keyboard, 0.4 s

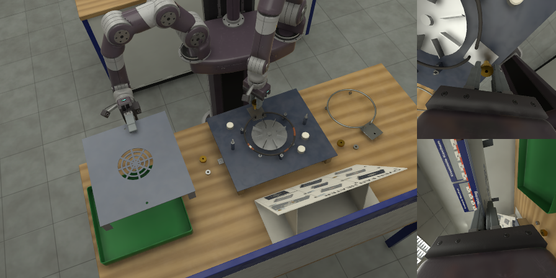R -342 1059 671, 33 -6 -94, 2 100 -5, 8. L 104 1161 845, 0 100 0, -75 0 66, 27. Base. Camera 1277, -6 86 51, 100 7 0

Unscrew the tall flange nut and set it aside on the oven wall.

R> x8 L> a2 r14 s1 e5 x27
